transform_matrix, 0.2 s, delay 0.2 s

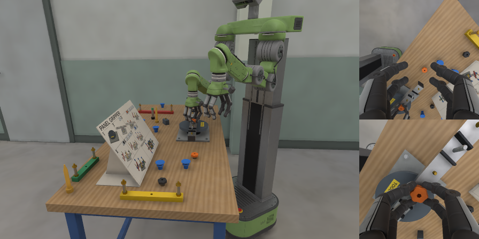R 464 12 117, 0 1 -100, 99 12 0, 9, tips 20 -12 143, 18 13 144, -18 13 144, -18 -12 144. L 538 338 260, 0 0 -100, 100 7 0, 46, tips 18 31 146, 18 -31 146, -18 -31 146, -18 31 146. Base. Camera 1126 1099 572, -44 -84 -33, -88 47 -2
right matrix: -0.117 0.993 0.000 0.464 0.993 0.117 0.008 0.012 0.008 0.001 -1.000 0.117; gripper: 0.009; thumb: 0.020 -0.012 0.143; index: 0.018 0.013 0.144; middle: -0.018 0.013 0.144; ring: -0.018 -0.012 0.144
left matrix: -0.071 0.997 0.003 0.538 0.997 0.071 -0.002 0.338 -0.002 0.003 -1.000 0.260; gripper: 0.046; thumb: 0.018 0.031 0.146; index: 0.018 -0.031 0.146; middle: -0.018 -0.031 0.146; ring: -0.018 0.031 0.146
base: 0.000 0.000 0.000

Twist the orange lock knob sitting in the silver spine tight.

right matrix: -0.094 0.996 0.000 0.463 0.996 0.094 0.009 0.012 0.009 0.001 -1.000 0.119; gripper: 0.038; thumb: 0.019 -0.028 0.147; index: 0.018 0.028 0.147; middle: -0.018 0.028 0.147; ring: -0.018 -0.028 0.147
left matrix: -0.071 0.997 0.002 0.537 0.997 0.071 -0.002 0.339 -0.002 0.002 -1.000 0.260; index: 0.018 -0.031 0.147; middle: -0.018 -0.031 0.147; ring: -0.018 0.031 0.147
